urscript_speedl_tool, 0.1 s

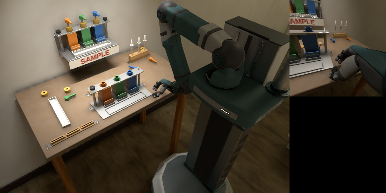R 75 843 961, -62 78 6, 0 -7 100, 45, tips 15 17 125, 21 77 125, 4 77 125. Base. Camera 1720, 1 67 74, 100 -2 0

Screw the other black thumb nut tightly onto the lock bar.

speedl(in_tool([-0.006, -0.003, 0.008, -0.17, 0.00, -0.23]), a=5)
rq_move(135)
set_thumb([0.000, 0.000, 0.000])
set_index([0.000, 0.000, 0.000])
set_middle([0.000, 0.000, 0.000])
set_base([0.000, 0.000, 0.00])
